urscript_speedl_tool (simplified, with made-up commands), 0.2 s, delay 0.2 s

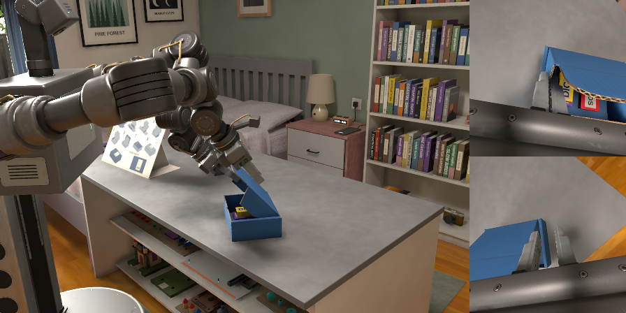R 44 388 1018, 56 81 18, 18 9 -98, 22. L -13 474 1241, 73 68 8, 11 0 -99, 1. Base. Camera 1209, -1 31 95, 100 3 0

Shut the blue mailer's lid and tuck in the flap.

right: speedl(in_tool([-0.048, -0.186, -0.018, -0.18, -0.74, 0.06]), a=5)
right: rq_move(203)
left: speedl(in_tool([0.000, 0.000, 0.000, 0.00, 0.00, 0.00]), a=5)
left: rq_move(255)
set_base([0.000, 0.000, 0.00])
